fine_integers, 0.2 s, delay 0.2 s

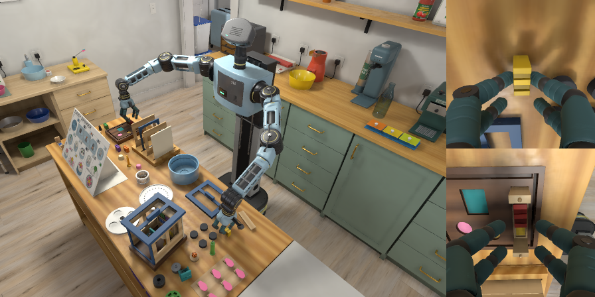R 466 -527 94, -1 15 -99, -100 -6 0, 34, tips 19 -25 131, 19 25 131, -19 25 131, -19 -25 131. L 545 436 29, 0 -14 -99, 100 0 0, 13, tips 19 15 132, 19 -14 131, -19 -25 131, -19 25 131. Base. Camera 1088 958 1100, -54 -55 -63, -73 68 4
46596,-52714,9434,-22083,20846,1605,3425,1857,-2513,13103,1857,2532,13103,-1857,2542,13107,-1857,-2541,13108,54465,43576,2927,21477,21497,-1500,1323,1856,1540,13166,1857,-1402,13122,-1857,-2490,13065,-1857,2495,13064,0,0,0

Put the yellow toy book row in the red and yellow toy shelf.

46739,-52758,12236,-22083,20846,1603,5891,1857,-3813,13103,1857,3832,13103,-1857,3842,13107,-1857,-3841,13108,54012,43104,5432,21478,21495,-1504,31,1856,754,12869,1857,-295,12667,-1857,-2495,13058,-1857,2501,13057,-4,-1,-1
